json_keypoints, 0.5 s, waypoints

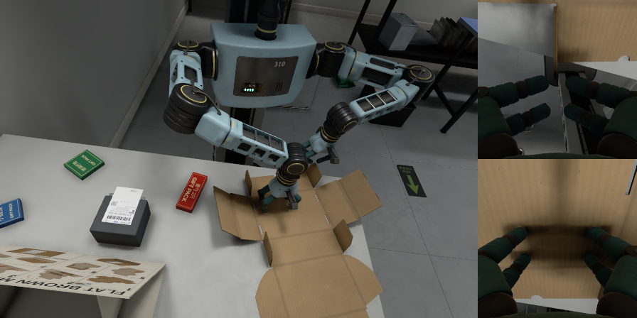R 426 6 15, 0 0 -100, 1 -100 0, 69, tips 19 -43 129, 19 43 129, -19 43 128, -19 -43 129. L 296 162 64, -14 -7 -99, 2 -100 6, 15, tips 19 15 109, 19 -16 109, -19 -15 109, -19 15 109. Base. Camera 854 -293 770, -62 21 -75, 20 97 11
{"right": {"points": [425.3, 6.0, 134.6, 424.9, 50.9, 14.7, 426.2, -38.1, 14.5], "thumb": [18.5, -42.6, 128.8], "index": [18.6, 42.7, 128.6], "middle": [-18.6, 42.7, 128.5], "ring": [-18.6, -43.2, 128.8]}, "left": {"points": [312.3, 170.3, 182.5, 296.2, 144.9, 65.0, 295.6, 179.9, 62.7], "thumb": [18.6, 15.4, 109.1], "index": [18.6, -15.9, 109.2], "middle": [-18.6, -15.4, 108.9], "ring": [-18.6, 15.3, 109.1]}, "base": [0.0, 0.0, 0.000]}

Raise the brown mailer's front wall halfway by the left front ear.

{"right": {"points": [425.6, 5.8, 122.5, 425.0, 42.9, 2.5, 426.3, -31.2, 2.5], "thumb": [18.5, -41.3, 129.8], "index": [18.6, 40.0, 129.2], "middle": [-18.6, 39.8, 129.0], "ring": [-18.6, -43.5, 130.0]}, "left": {"points": [314.1, 170.1, 157.0, 297.8, 152.1, 39.0, 297.5, 172.1, 37.7], "thumb": [18.6, 6.0, 109.2], "index": [18.6, -6.9, 109.2], "middle": [-18.6, -6.4, 108.9], "ring": [-18.6, 6.3, 109.1]}}
